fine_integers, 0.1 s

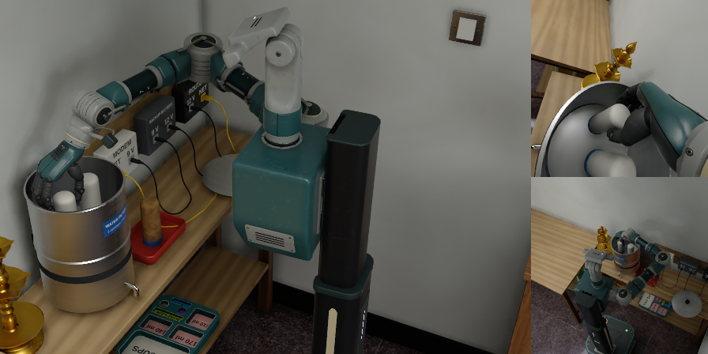R 534 85 283, 0 1 -100, 50 87 0, 50, tips 15 14 124, 21 80 126, 4 80 125, -12 80 122, -28 82 110. Base. Camera -392 1258 1331, 29 -77 -56, -93 -36 1
53428,8543,28272,-8132,-30328,-78,5025,1495,1431,12423,2084,7956,12565,397,7956,12502,-1246,8000,12175,-2760,8179,10969,0,0,0

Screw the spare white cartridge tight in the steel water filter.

53428,8526,28234,-8736,-30148,-99,4353,1489,1611,12422,2085,7412,12565,396,7499,12501,-1246,7506,12175,-2763,7820,10966,5,-6,-1
